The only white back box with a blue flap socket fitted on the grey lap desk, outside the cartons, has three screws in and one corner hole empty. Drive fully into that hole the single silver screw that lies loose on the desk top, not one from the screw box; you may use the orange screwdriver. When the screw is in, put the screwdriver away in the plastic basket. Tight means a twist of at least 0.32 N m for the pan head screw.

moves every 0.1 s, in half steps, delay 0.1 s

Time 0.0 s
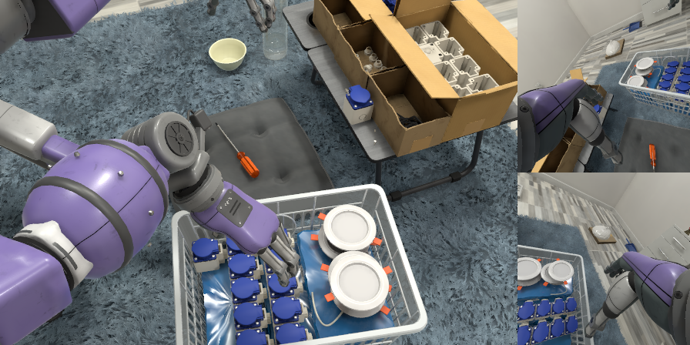C555 R490661328500600500589500455096t515488623i521606624m504606625r487607622e432592275 L483652447500600500411500545096t515512623i521394624m504394625r487393622e393621481

hold
Rt507504501i500503499m500501500
Rt537527501i501509496m500509499r500504499
Rt558557487i503525486m500522495r499513495
Rt550582467i505530479m500539482r497528485
Rt510587453i505528478m500535479r496531480
Rt485561464i503516485r496521484
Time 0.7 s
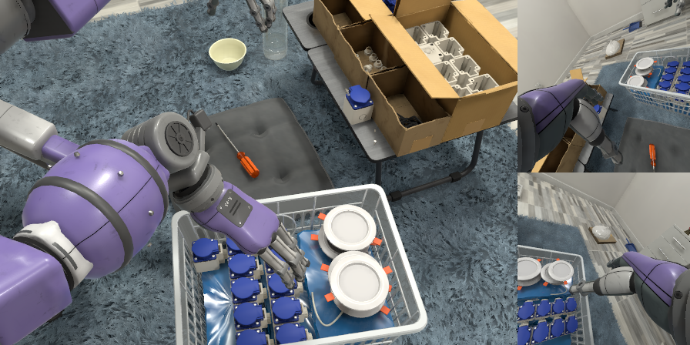C555 R490661328500600500589500455064t579555603i525631610m504638615r486628612e432592275 L483652447500600500411500545096t515512623i521394624m504394625r487393622e393621481

R500500500t480532481i501505495
Rt490510494i500498502m501501499r499502498
Ri498480513m501488509r500496504 L500500500
Rt502498502i497457512m501464516r502477513
Rt502497503i497448502m500445510r503453512
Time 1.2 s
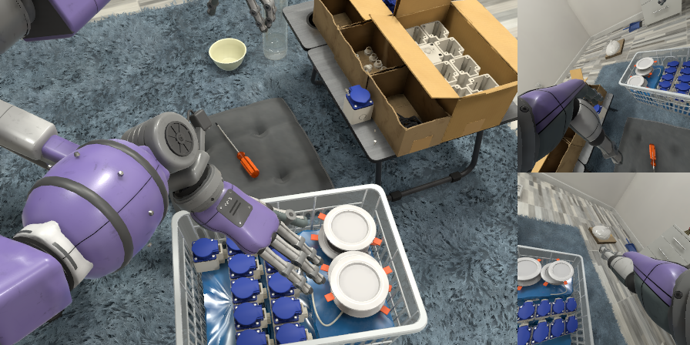C555 R490661328500600500589500455020t560601576i525629610m505644610r483639603e432592275 L483652447500600500410500545096t515512623i521394624m504394625r487393622e393621481

Ri498462492m500451498r503450503
Rt501498502m500470493r502463494
Rt502498500i500495496m500488495
Rt502498500i500498499m500495498r501493496
Rt503498500r500497497
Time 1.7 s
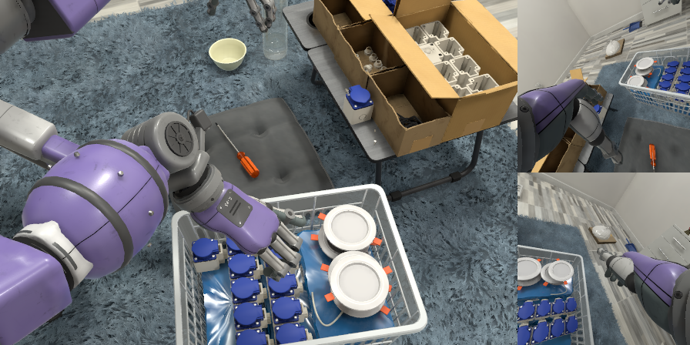C555 R490661328500600500589500455000t562598579i523581605m505585612r487581608e432592275 L483652447500600500410500545096t515512623i521394624m504394625r487393622e393621481

R502500502504500499500r500498498 L502502500498496500500
R503500505509500496500 L506508499497490497500
R505500507518500492500 L513514499493482492500
R508502510525500487500 L519518498490476490500
R510504512530500486500 L523522497488470489500
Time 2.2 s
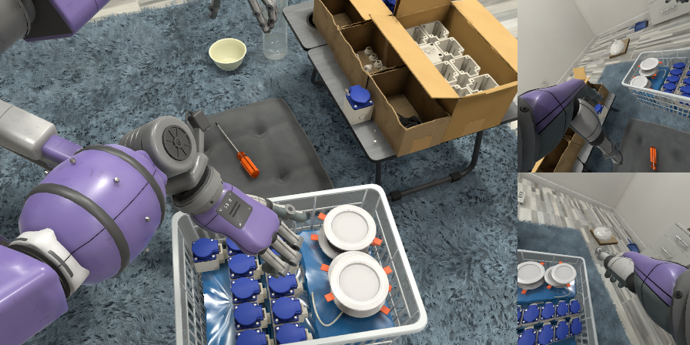C555 R491661329504599509589500455000t565596579i523580605m505584611r487578606e429594272 L485654447503600496407505536096t515512623i521394624m504394625r487393622e392623480

R511504515532498484500 L523526497486468489500
R511502515534498483500 L523526497486466489500
R511504515534500483500 L523526497488466489500
R513506515534500485500 L523524497488468487500
R511506517534500485500 L523524499487468487500
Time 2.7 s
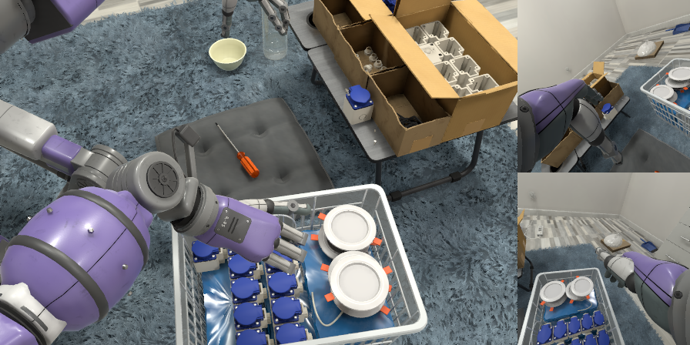C555 R495662334518591537590500456000t565596579i523580605m505584611r487578606e422605264 L491661446515598487402516506096t515512623i521394624m504394625r487393622e390634475

R509506516534500485500 L523524497486466489500
R508506520534498485500 L523526497488466489500
R507508524534498483500 L523526497488468487500
R504510528534500483500e476560499 L523526497488468487500
R501508531532500484500e472578508 L521524496488470489500
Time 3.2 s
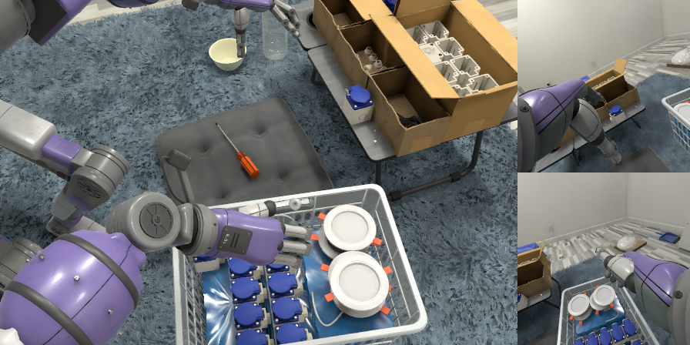C555 R498663341529572563590501457000t565596579i523580605m505584611r487578606e415619262 L498667445531593483407526474096t515512623i521394624m504394625r487393622e390650463

R501508535530498486500e454620523 L519522496488470489500
R499510533527500488500e434654547 L519520496490472492500
R496512536530500486500e420668577 L521524496490470490500
R496514536532500484500e422646594 L523526497488468489500
R495516540534502483500e429618599 L524528495486466489500e515544432
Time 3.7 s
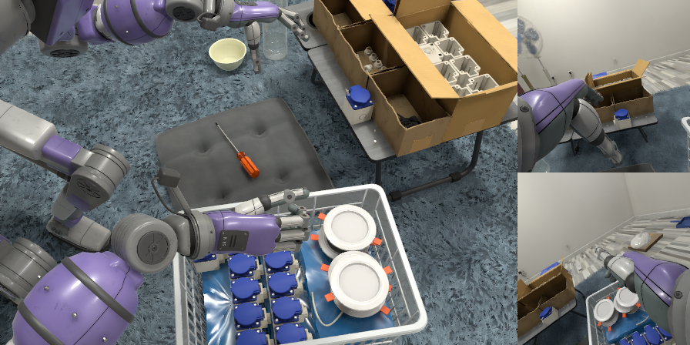C555 R498664351536548580591501458000t565596579i523580605m505584611r487578606e400654276 L504673444544588483421530447096t515512623i521394624m504394625r487393622e393665445

R496516544534502483500e443586592 L524526495486468489500e516532444
R496514546534500483500e455562582 L523526497488468489500e515526448
R496514544534500485500e465546574 L524526495488468489500e520524447
R495514544534500487500e471536569 L524528495488466489500e522524445
R495510540530500486500e479526559 L524526495488466487500e524520448
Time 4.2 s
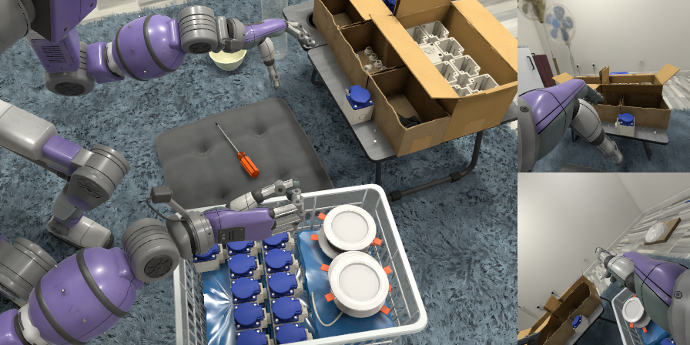C555 R497667362541516590591500458000t565596579i523580605m505584611r487578606e389670297 L511680443557581488444528422096t515512623i521394624m504394625r487393622e398672431

R498508530521500490500 L524526495488466487500e527518451
R497506522514500493500 L524526493486468489500e531516452
L526528493486468489500e534514456
L525528497486466489500e537510461
L527532500488466489500e540508468
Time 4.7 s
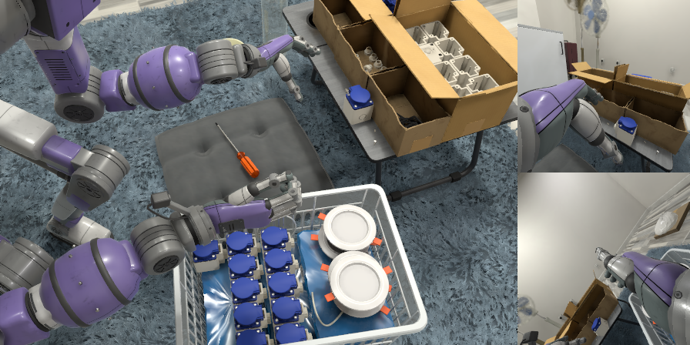C555 R496668368542500591591500458000t565596579i523580605m505584611r487578606e387673303 L518687441568573498472522407096t515512623i521394624m504394625r487393622e406676419

L531534501488466489500e543506471
L532536503488468489500e548504478
R500500500502500500500 L534538505487468487500e550500484
L535542508486466489500e555498490
L535544508486466489500e561496493
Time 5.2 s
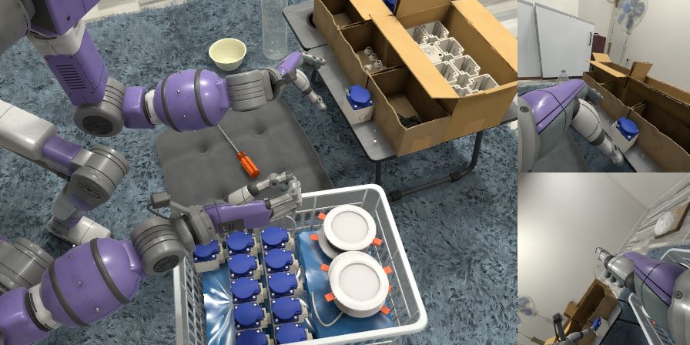C555 R496668368542500591591500458000t565596579i523580605m505584611r487578606e387672303 L527696443574566511504512401096t515512623i521394624m504394625r487393622e419677413

L533542507488470489500e560494499
L531536509490472490500e555492502
L523528507492478492500e545492502
L516518503493486496500e530492502
L506508501496494499500
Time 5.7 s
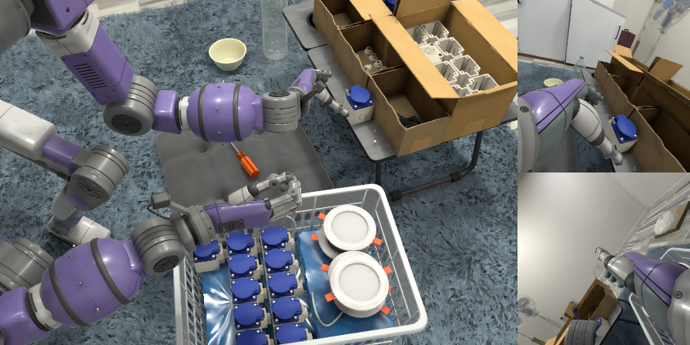C555 R496668368542500591591500458000t565596579i523580605m505584611r487578606e387673303 L534706445575561524529501404096t515512623i521394624m504394625r487393622e432675413

L502502500
hold
hold
L512510503t500497501i500503501m500503500r500503500e513496513
L525520508t500496501i500505501m500505500r500505500e527490524
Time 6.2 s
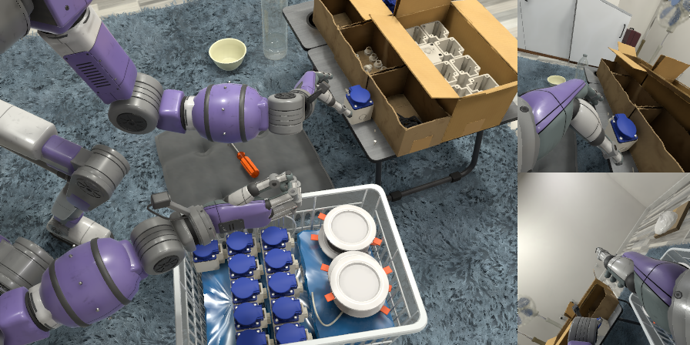C555 R496668368542500591591500458000t565596579i523580605m505584611r487578606e387672303 L536707445575562524531500405096t515512623i521395624m504394625r487394622e433674414

L530524511t500495501m500505500r500505500e537488518
L530526511t500495501i500505500m500505500r500505500
L532526511t500495501i500503500m500501500
L532526511500498500500t500487502i500507501m500503500
L529524508t500498500i500502500m500501500e537486488
